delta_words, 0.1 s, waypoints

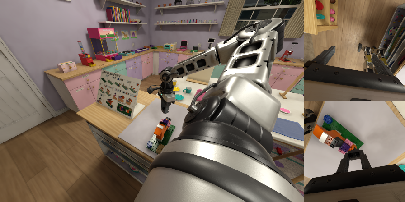R 73 382 446, 0 100 1, -35 0 94, 30. L -473 182 -258, 0 100 0, 53 0 85, 110. Base. Head -58 36. Camera 559, 0 59 81, 100 0 0

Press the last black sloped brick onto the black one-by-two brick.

R left 15 up 1 near 61 tipnear 1 ccw 30 close 10 L right 0 B500500500 E505500
